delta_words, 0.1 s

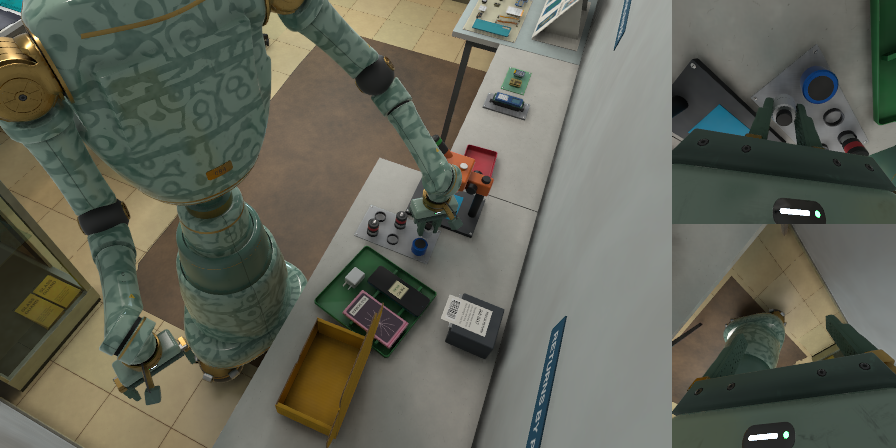R -335 961 306, 0 100 0, -79 0 -62, 110. L 261 1048 732, 1 100 0, -97 1 -24, 30. Base. Camera 1093, 1 81 58, 100 -1 0

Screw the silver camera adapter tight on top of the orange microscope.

R right 0 L right 1 up 48 near 2 ccw 5 tipleft 1 close 30
